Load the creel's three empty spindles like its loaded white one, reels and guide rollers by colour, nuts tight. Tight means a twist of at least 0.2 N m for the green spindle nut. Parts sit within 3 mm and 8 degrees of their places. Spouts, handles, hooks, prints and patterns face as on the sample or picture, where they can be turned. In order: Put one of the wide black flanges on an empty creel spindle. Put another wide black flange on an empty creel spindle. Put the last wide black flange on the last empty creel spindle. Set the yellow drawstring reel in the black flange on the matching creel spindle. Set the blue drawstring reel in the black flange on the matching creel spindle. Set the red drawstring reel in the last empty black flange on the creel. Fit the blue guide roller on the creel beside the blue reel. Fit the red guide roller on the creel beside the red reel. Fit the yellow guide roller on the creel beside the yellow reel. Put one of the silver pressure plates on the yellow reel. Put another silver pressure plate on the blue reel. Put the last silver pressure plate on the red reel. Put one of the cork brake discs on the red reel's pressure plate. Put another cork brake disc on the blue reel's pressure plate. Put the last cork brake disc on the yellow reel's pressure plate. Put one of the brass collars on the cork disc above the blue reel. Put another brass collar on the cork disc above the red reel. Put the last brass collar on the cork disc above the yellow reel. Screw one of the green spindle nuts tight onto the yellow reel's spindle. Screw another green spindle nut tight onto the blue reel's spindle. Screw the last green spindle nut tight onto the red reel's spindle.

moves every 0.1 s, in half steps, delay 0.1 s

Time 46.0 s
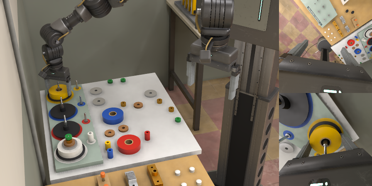C532 R404749643500600500404500527101e454646657 L546643479500600500419500559110e605566503

R500500500
hold
hold
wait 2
R500480500500500500507
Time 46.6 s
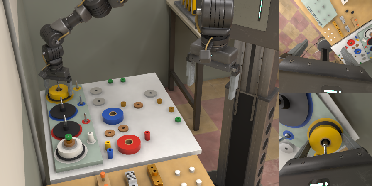C532 R404749643500600500404500527100e454646657 L546643479500600500419500559110e605565503

R500458500
R502432501
R502412501
R504400500e497434546
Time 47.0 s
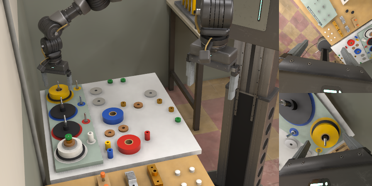C532 R404735643500600500404500528107e453637665 L546643479500600500419500559110e605565503

R513404493
R541438476
R570476459
R584508451
